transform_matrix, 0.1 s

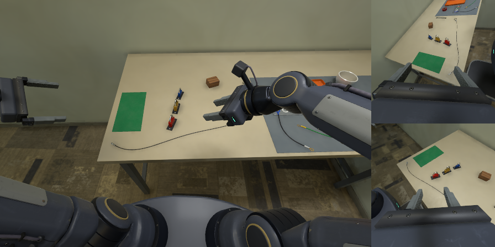R 375 -69 256, 39 58 -71, 85 -52 4, 54. L 386 409 261, 50 -63 -59, -86 -41 -30, 110. Camera 43 3 649, 58 2 -82, 3 -100 0
right matrix: 0.346 0.853 0.390 0.375 0.623 -0.520 0.585 -0.069 0.702 0.041 -0.711 0.256; gripper: 0.054
left matrix: 0.047 -0.862 0.504 0.386 -0.659 -0.406 -0.633 0.409 0.750 -0.303 -0.588 0.261; gripper: 0.110

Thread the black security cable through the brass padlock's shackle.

right matrix: 0.307 0.892 0.332 0.373 0.679 -0.450 0.580 -0.023 0.667 0.048 -0.743 0.232; gripper: 0.033
left matrix: 0.046 -0.862 0.504 0.386 -0.659 -0.406 -0.633 0.409 0.750 -0.303 -0.587 0.261
